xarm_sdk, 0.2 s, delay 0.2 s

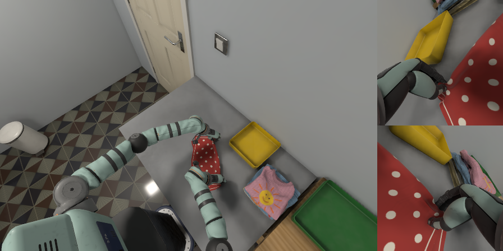R 543 -8 14, 2 -2 -100, 79 -61 3, 26, tips 12 20 104, 18 58 105, 4 59 105. L 681 170 24, 0 0 -100, -76 65 0, 0, tips 11 -38 102, 17 -46 105, 3 -45 104. Base. Camera 394 -127 983, 22 43 -88, 78 -61 -11
right.set_servo_cartesian([542.8, -7.7, 13.6, 178.3, -0.1, 52.2])
right.set_gripper_position(277)
right.move_thumb(12.4, 19.8, 104.3)
right.move_index(17.7, 58.5, 105.0)
right.move_middle(3.7, 59.0, 105.1)
left.set_servo_cartesian([680.7, 170.1, 23.8, -180.0, 0.2, -130.8])
left.set_gripper_position(0)
left.move_thumb(11.2, -37.9, 101.9)
left.move_index(16.6, -46.2, 104.9)
left.move_middle(2.7, -45.4, 103.7)
base.move(0.0, 0.0, 0.0)

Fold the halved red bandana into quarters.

right.set_servo_cartesian([545.5, -10.0, 13.1, 178.2, -0.1, 52.2])
right.set_gripper_position(0)
right.move_thumb(15.0, 47.0, 95.1)
right.move_index(16.7, 41.0, 100.2)
right.move_middle(3.7, 49.1, 102.4)
left.set_servo_cartesian([681.0, 170.0, 23.7, -180.0, 0.2, -130.8])
left.move_thumb(15.4, -57.0, 91.5)
left.move_index(16.9, -29.2, 96.5)
left.move_middle(3.7, -38.7, 100.6)
